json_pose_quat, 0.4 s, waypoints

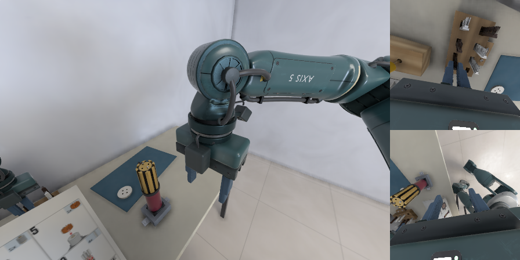R 287 -63 304, 0 1 -100, -71 -70 -1, 64. L 431 481 94, 1 0 -100, 76 -65 1, 10. Base. Head -9 29. Camera 119 -14 528, 86 -13 -49, -15 -99 0
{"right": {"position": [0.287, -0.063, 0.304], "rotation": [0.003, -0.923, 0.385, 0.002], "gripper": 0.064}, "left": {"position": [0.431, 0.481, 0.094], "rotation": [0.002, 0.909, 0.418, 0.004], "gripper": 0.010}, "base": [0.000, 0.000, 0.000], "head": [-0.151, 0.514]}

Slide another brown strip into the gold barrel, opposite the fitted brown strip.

{"left": {"position": [0.432, 0.471, 0.187], "rotation": [0.000, 0.819, 0.574, 0.003], "gripper": 0.000}}
